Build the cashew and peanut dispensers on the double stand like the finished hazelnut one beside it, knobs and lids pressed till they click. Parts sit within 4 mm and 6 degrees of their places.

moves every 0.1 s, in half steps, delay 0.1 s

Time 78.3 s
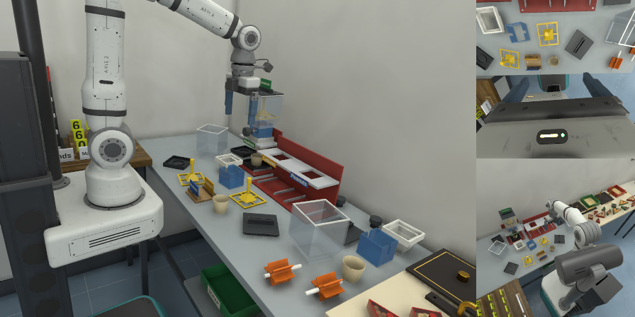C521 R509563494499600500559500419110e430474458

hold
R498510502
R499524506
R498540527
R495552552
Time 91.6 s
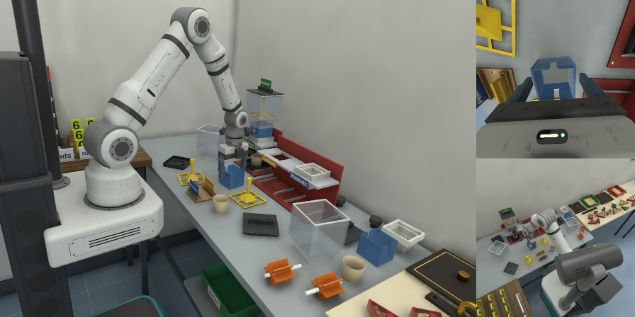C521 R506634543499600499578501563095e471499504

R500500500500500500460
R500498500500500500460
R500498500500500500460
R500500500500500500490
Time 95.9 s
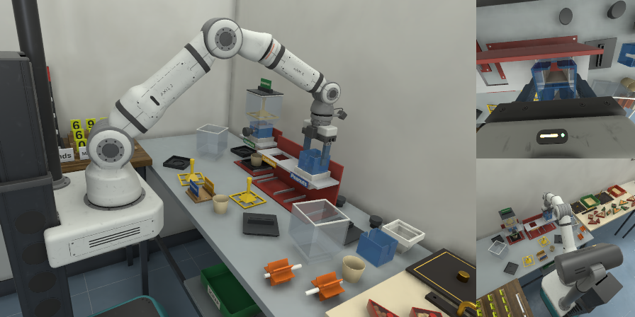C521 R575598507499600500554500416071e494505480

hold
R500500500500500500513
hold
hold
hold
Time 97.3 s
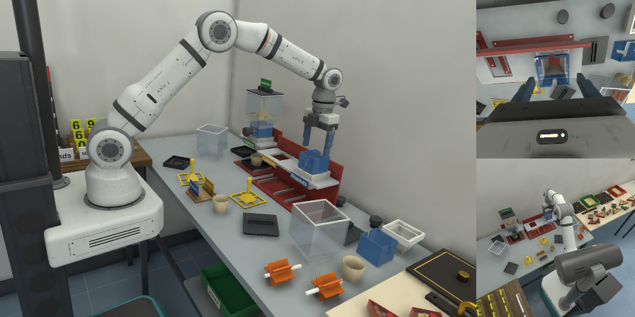C521 R574587504500600500554500416084e489500477

R462510397500504500460
R463520391500504500460
R465524388498504500467
R469526388498504502500
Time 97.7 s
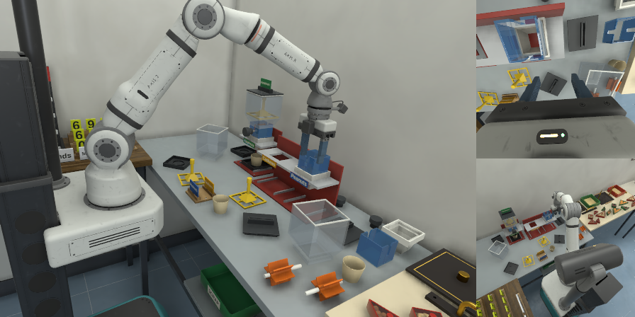C521 R566588483500600501552501414058e482492467

R473528387
R475528387500504500500
R479526388
R483526387498504500500
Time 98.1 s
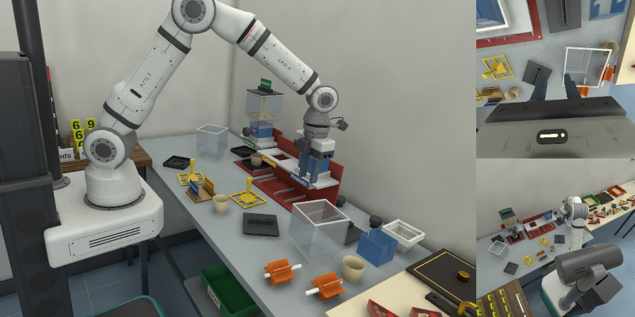C521 R560594458499600501549501413034e479490457

R487528385498504500500
R491528384498504500500
R493528384498504500500
R497532387500504500500
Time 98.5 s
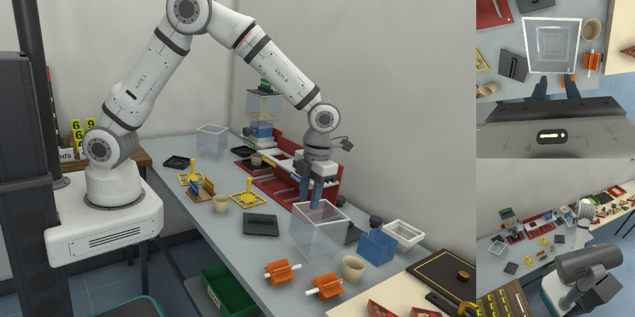C521 R556600433500600501547501412034e480491447

R500538391500504500500
R501548396
R503556408498502500500
R503562437
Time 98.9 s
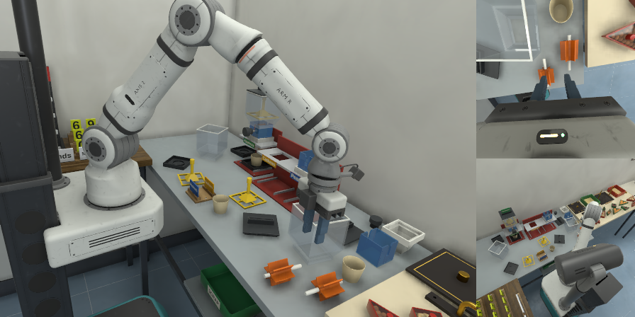C521 R556609410499600501545501411034e485497435

R502560465
R502544488
R499528496
R500512500
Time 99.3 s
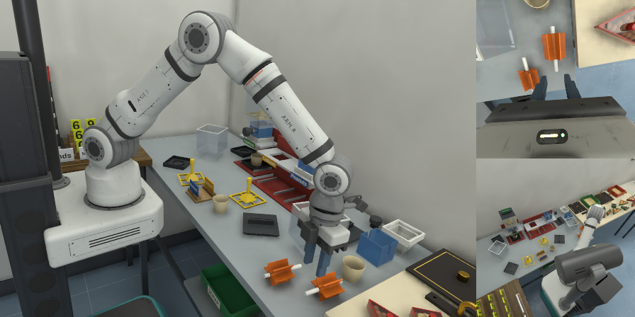C521 R557621400499600501544501410034e491504428

hold
R500500502
hold
R500502500
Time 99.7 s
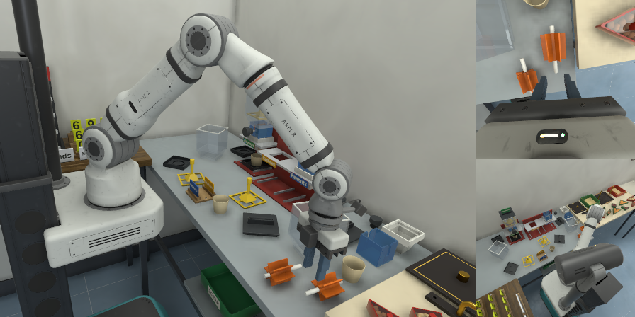C521 R557623400499600500544501410034e492504428

R500512498
R500526498
R498546498
R498558500
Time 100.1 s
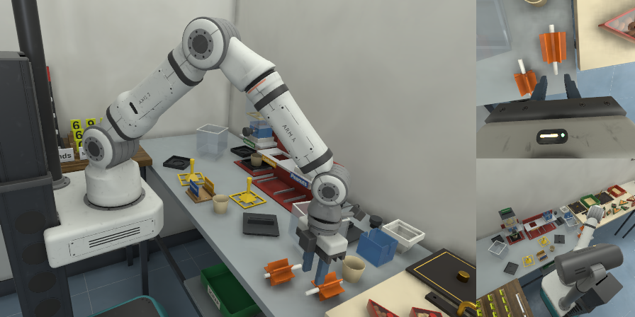C521 R557627400499600500544501410034e493506427

R500558500
R500548500
R500534500
R500520500
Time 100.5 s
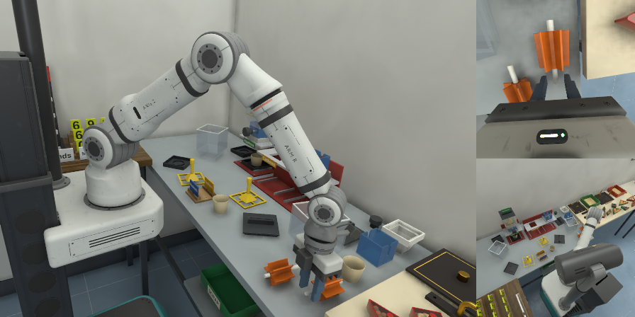C521 R556638400499600500544501410034e498512425

R500508500
hold
hold
R500498500500500500466
hold
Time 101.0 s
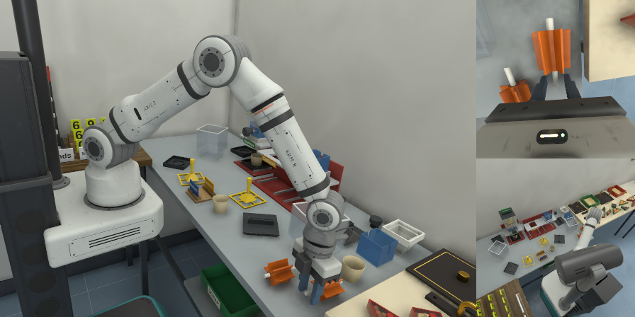C521 R556640400499600500544501410034e499513425

R500500500
hold
hold
hold
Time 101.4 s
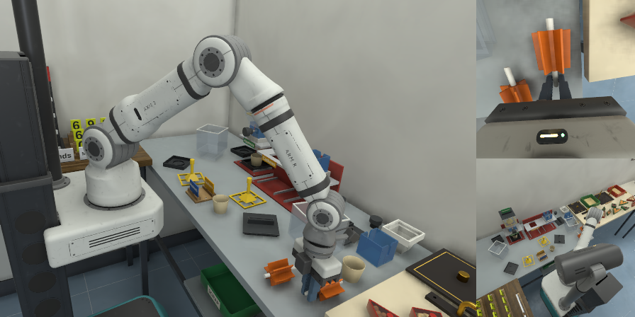C521 R556640400499600500544501410010e499513425

hold
hold
R500480500
R500456500
R500430502
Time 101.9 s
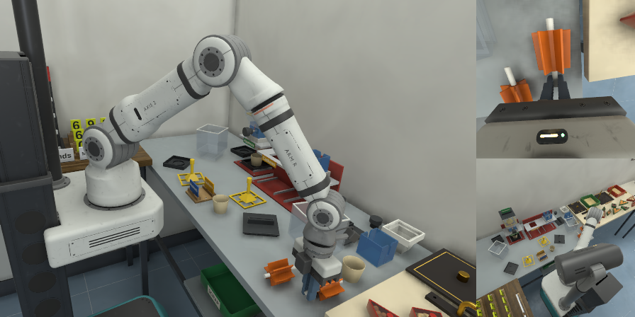C521 R557639400499600500544501410009e498513425

R501414506
R502398514
R506388521
R510386535500498500500
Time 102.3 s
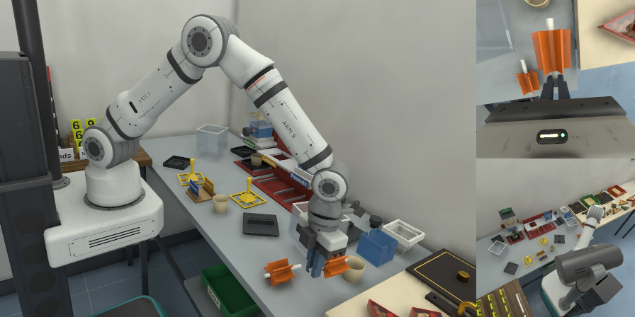C521 R557621401499600500544500410009e491503429

R515394550500496500500
R518412572
R521430590500496500500
R524452605
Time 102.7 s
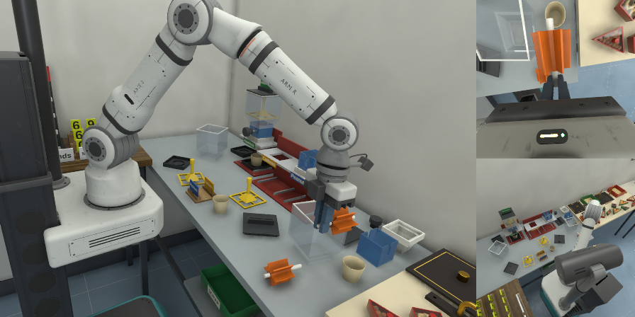C521 R560598412499600500546500411009e483494438

R521470614502496500500
R518484617
R516488619502496500500
R512486620
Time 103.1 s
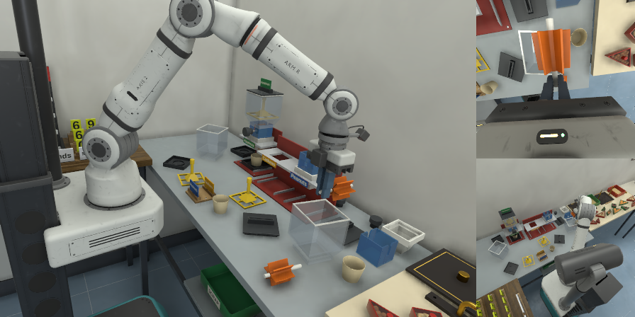C521 R564591436499600500548500412009e482492448

R506484621500496500500
R502480619
R500476618502496500500
R495474616
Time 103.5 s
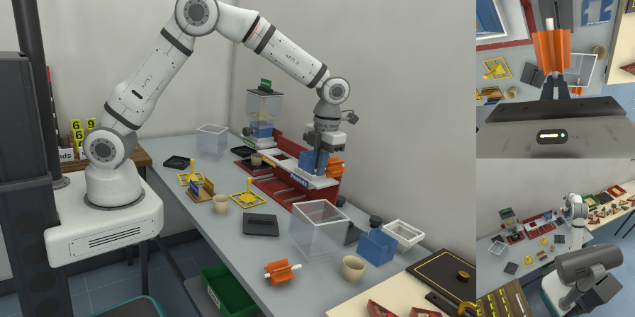C521 R566587462499600499551500414009e481491459

R493474615502498500500
R490476611500498500500
R490482599500498500500
R491496577502498500500
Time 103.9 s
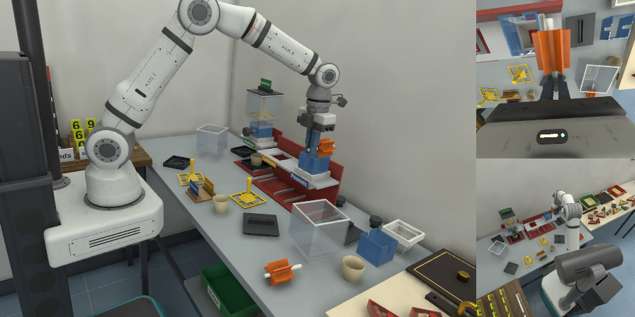C521 R564582487499600499552500415009e480491468

R493510554
R497516529
R500518510
R500512500
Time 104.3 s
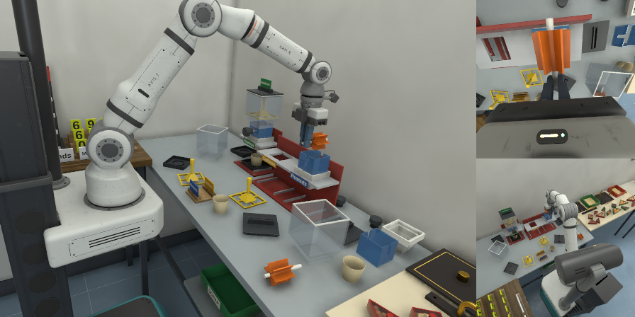C521 R563583500499600500553500415009e480492474

hold
R500500500
hold
R500502500
R500514500
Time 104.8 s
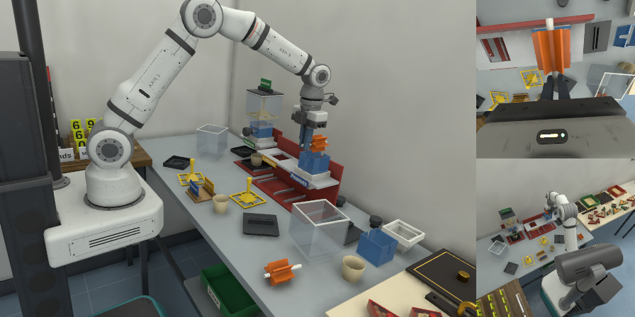C521 R563585500499600500553500415009e481493474

R500528500
R500542500
R500548500
R500552500
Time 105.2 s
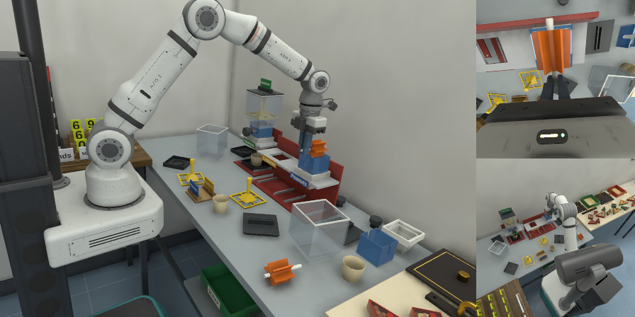C521 R563590500499600500553500415009e483494474

R500552500
R500540500
R500524500
R500510500
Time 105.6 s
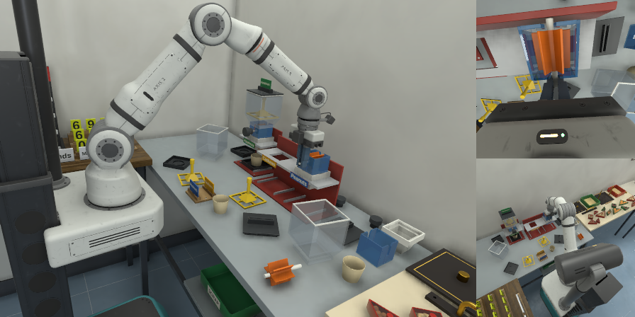C521 R563601500499600500553500415009e486497476

hold
hold
R498500500500500500517
hold
R500500500
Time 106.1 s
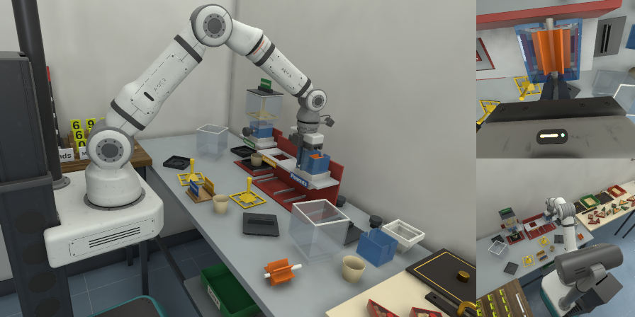C521 R563602500499600500553500415009e487497476

hold
hold
hold
hold
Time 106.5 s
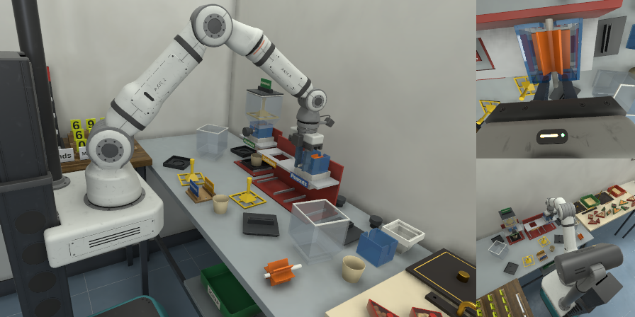C521 R563603500499600500553500415026e487497476

hold
R500482500
R500464498
R500452486
R499450468500502500506
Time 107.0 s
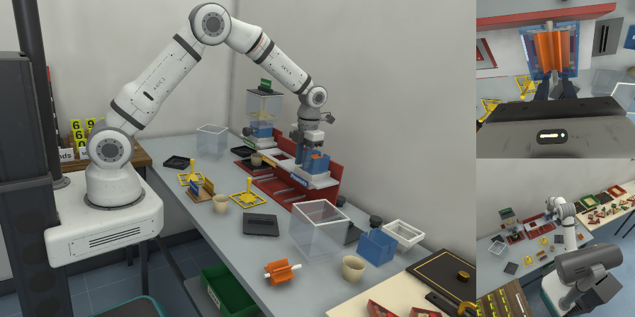C521 R563599500500600500553500415026e485496475

R499458435500506500500
R500474407500510500500
R499488389500512500500
R499500385500514500500
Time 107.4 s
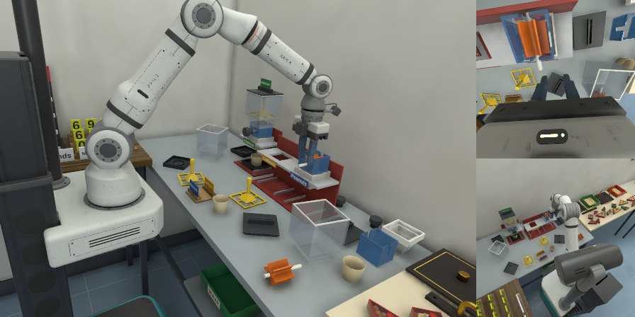C521 R563590487500600500549500413032e481492469

R497508387498516500500
R498518395498514500500
R499532419500510500500
R499540447500508500500
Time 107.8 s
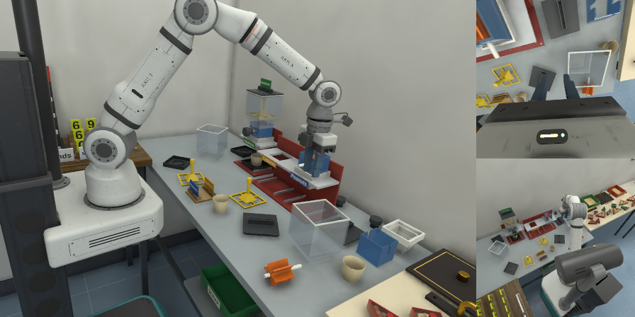C521 R563592463500600500540500408032e481491459

R500536476
R501524492
R500512500
R500504500
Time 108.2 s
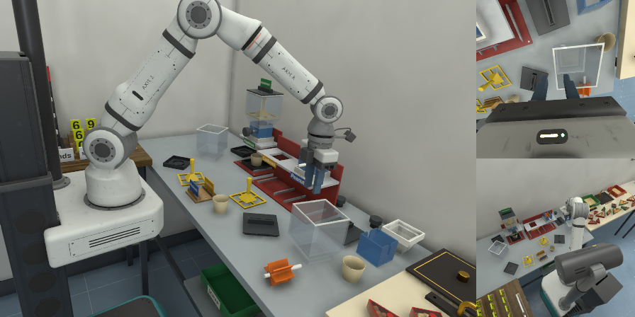C521 R563599456500600500537501407032e484493456

hold
hold
R500510500
R500524500
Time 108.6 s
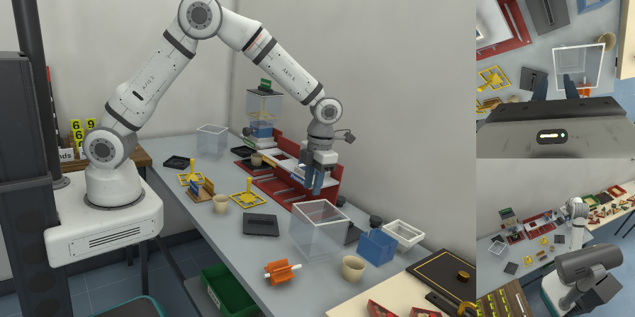C521 R563600456500600500537500407032e484493456

R502540500
R500550500500498500500
R500550500
R500542500
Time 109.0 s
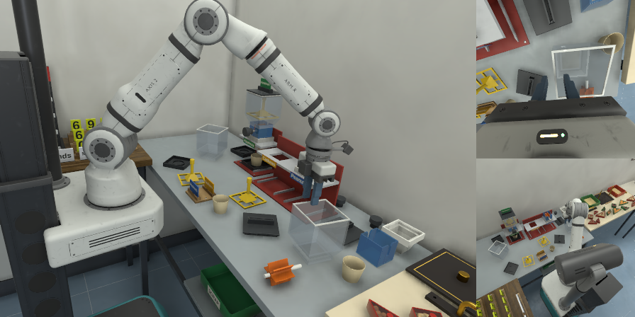C521 R563609456499600500537500407032e487495456

R500530500
R500518500
hold
hold
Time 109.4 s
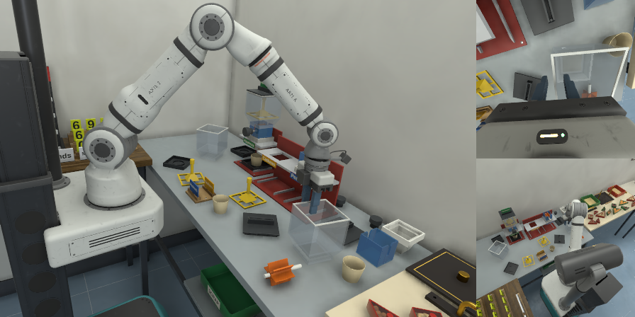C521 R563615456500600500537500407032e491498456

R500500500500500500468
hold
hold
hold
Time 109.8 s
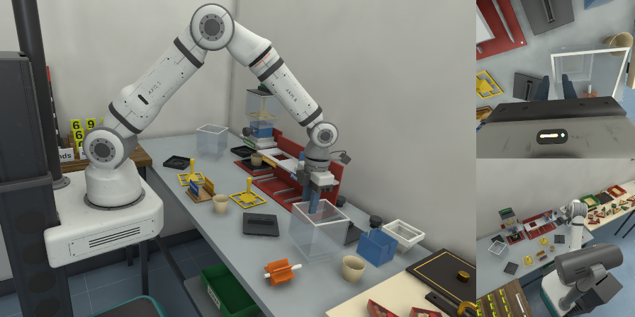C521 R563615456500600500537500407021e491498456

hold
hold
hold
hold
R500482500
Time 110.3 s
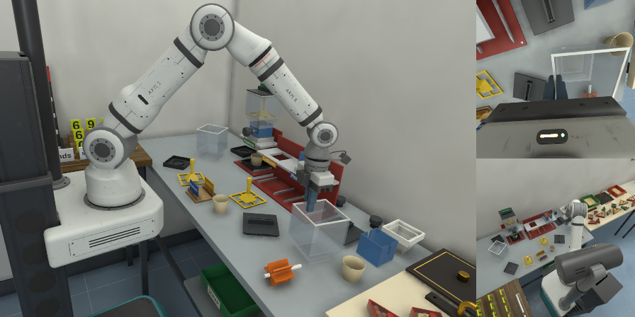C521 R563615456500600500537500407003e491498456

R500460502
R501430508
R503408516500498500500
R503396528500496500500
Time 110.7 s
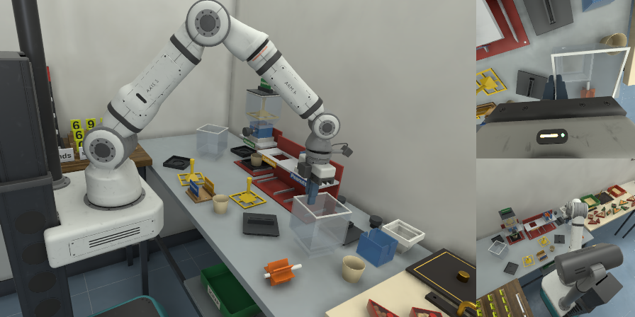C521 R563607456499600501537501407003e487495456

R505390542500494500500
R507392556498492498500
R507398566498492498500
R506404574500492500500
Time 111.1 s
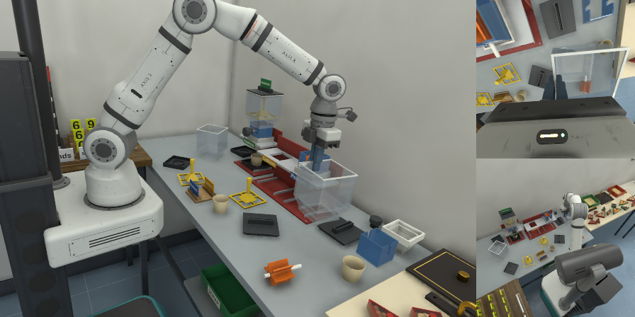C521 R564584465499600500541500409003e479490460

R509410580500492500500
R509418588500492500500
R508428596500492500500
R507438602500492500500
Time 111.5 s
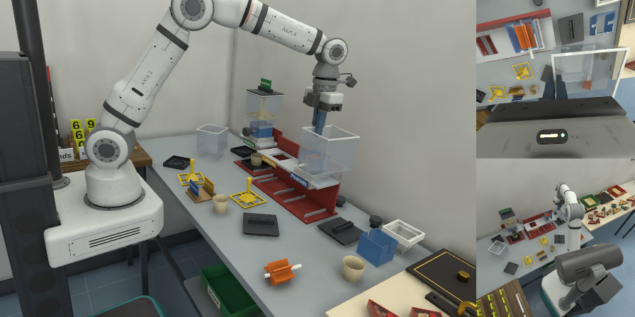C521 R566564482499600500546500411003e477489466

R506450607502492500500
R504466609502492500500
R504486605500494498500
R502510585500496498500
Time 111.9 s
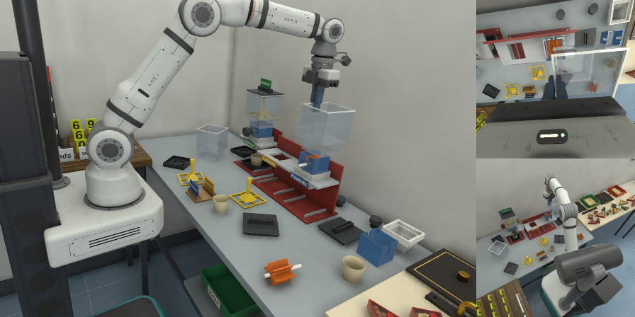C521 R567553505499600500552501414003e480493475

R501526557
R500528526
R499524508
hold
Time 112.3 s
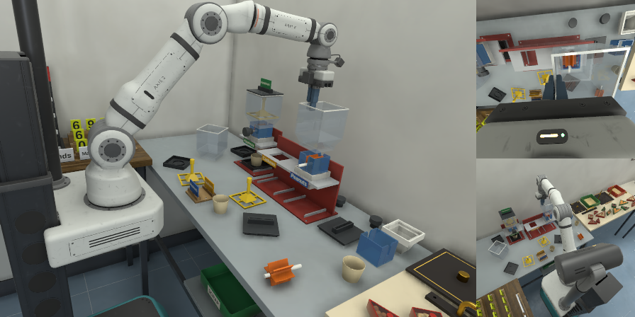C521 R568558519500600500553500415003e483496481

R500502498
hold
hold
R500508498
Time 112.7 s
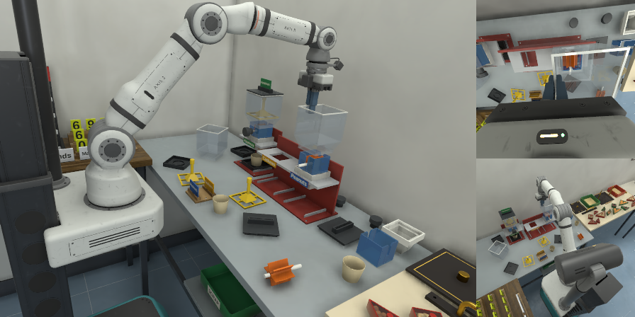C521 R568560519500600500553500415003e483496482

R500516498
R500520498
R500520498
R500518498
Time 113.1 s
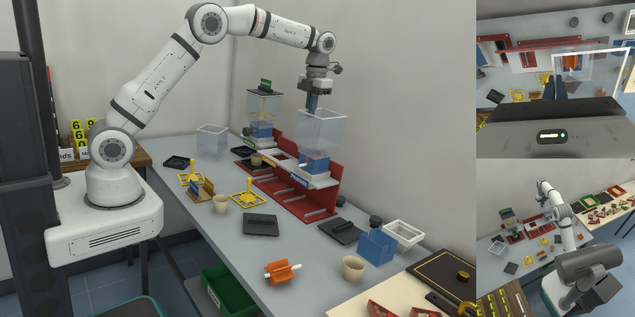C521 R568563519500600500553500415003e483496481

R500512500
R500504500
R500500500
hold
hold
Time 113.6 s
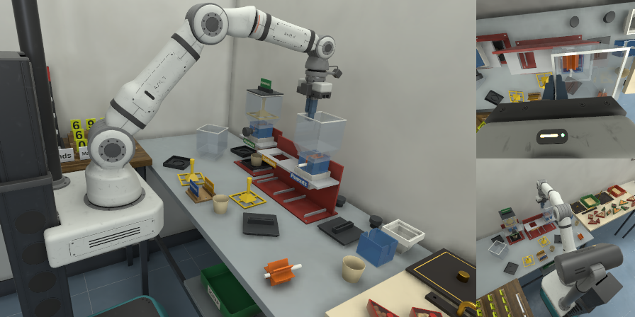C521 R568566519499600500553500415003e484497482

R500500500500500500516
hold
hold
hold
hold
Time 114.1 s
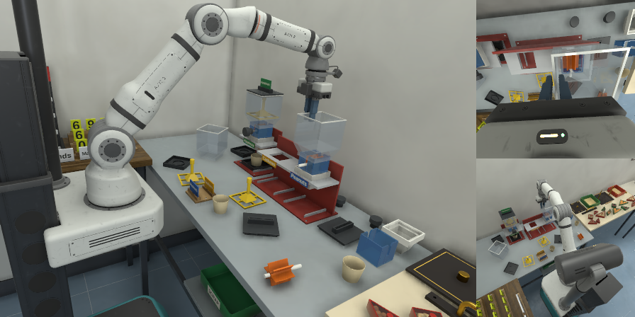C521 R568566519499600500553500415017e484497482

hold
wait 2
R500482498
R498462498
R494444499
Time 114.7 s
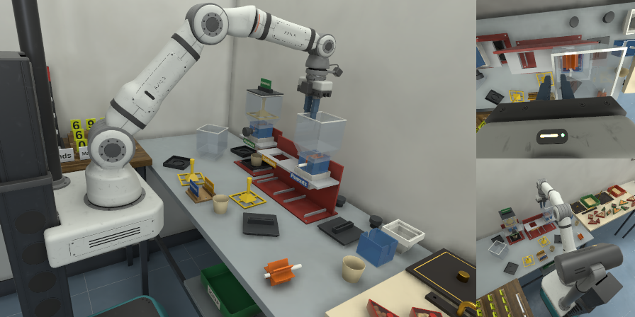C521 R568563518500600500553500415019e484497482

R485438496500500500523
R460452491500498500500
R432476483500496500500
R409508479500496500500
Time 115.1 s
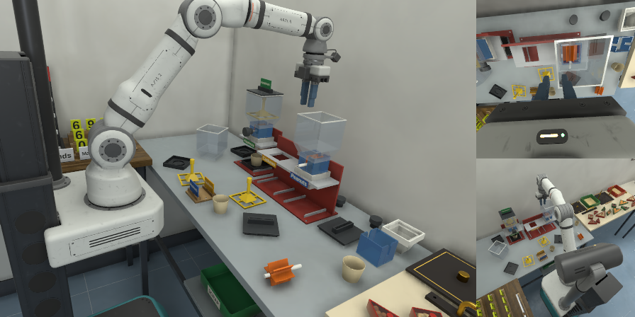C521 R562553517500600500554500416029e479493480

R399538479500496500500
R400562482498494502500
R409576487498494502500
R422590493500496500500
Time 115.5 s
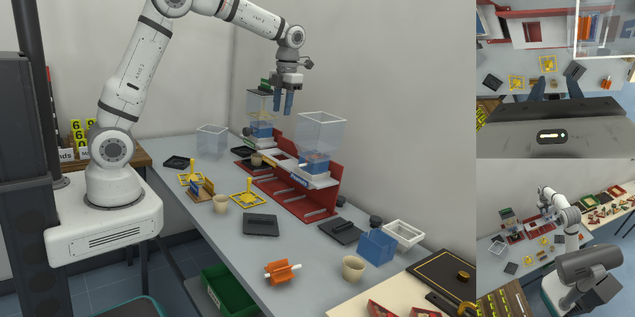C521 R541562513499600500557500418042e462483474

R433600497500496500500
R443608501
R456612503
R468612503
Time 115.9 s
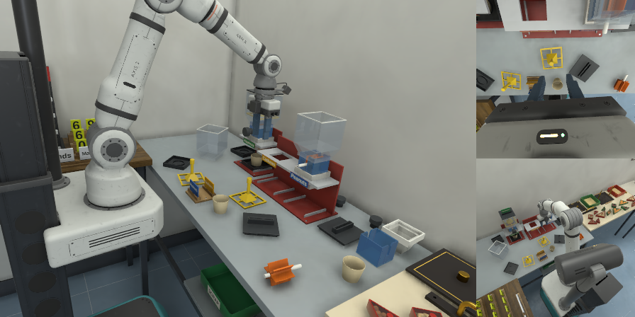C521 R527585512500600499559500419042e456480473

R478610504
R487594504
R492576503
R498550500
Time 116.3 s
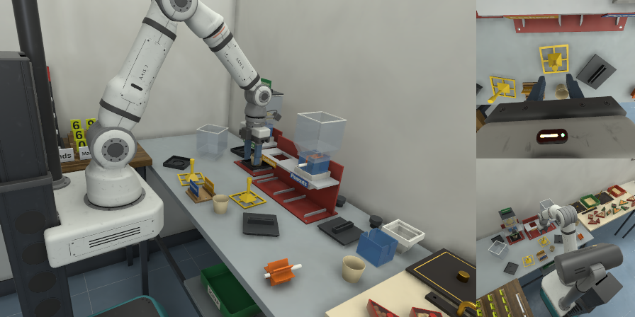C521 R522607513499600499559500419042e463484478

R500532500
R500514500
hold
hold
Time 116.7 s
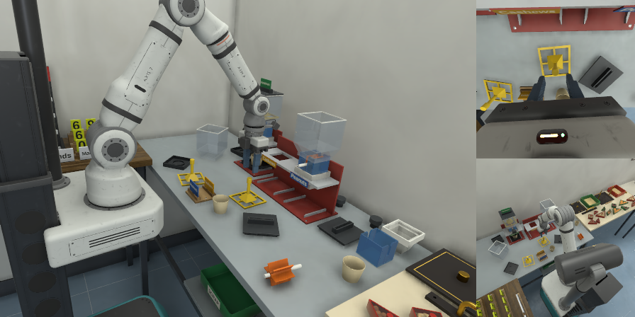C521 R522613513499600499559500419042e468487481

hold
hold
R500510500
R500522500
R500538500
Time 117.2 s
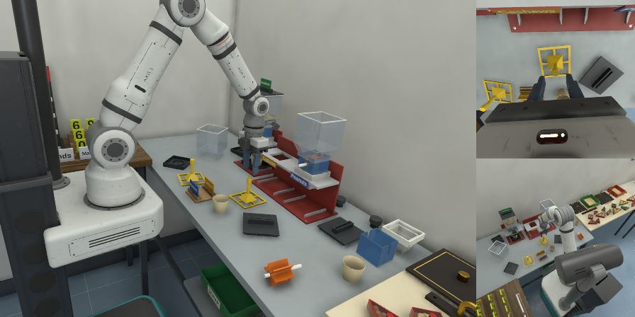C521 R522614513500600499559500419042e468487481

R500546500
R500544500
R500538500
R500526500
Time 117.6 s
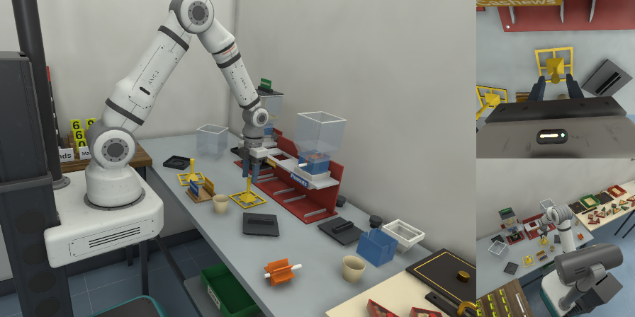C521 R522624513499600499559500419042e473491484

R500516500
hold
hold
R500500500500500500460
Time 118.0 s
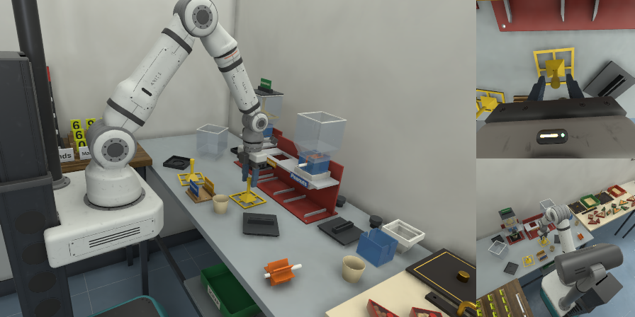C521 R522627513500600499559500419042e476493486

R498500498500500500460
R500500500500500500460
hold
R500500500
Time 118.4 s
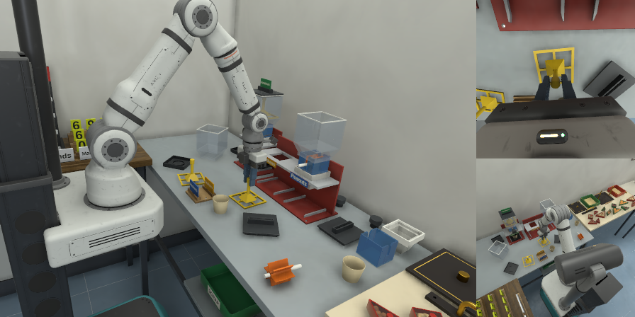C521 R522627513500600499559500419019e476493486

hold
hold
hold
R500478500
R500454500
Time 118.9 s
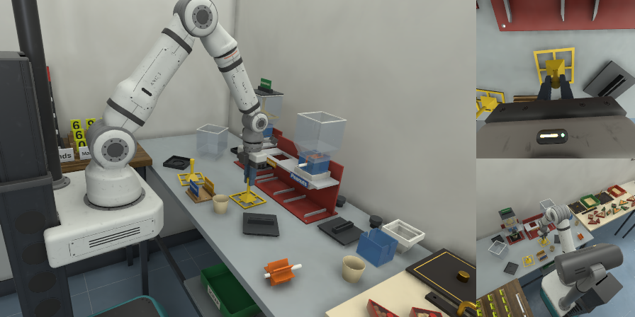C521 R522627513499600499559500419016e476493486

R500428498
R500410498
R503392495
R503380493
